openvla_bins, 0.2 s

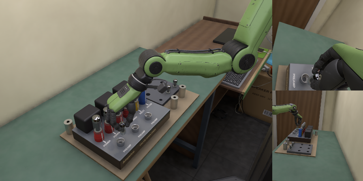R -43 110 732, 2 82 57, -93 22 -28, 13, tips 15 33 124, 24 60 125, 6 60 125, -11 43 56. Base. Camera 653, -1 -81 -58

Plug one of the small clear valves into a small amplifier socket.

122 134 123 129 124 125 0 128 128 128 128 128 128 128 128 128 128 128 128 128 128 128
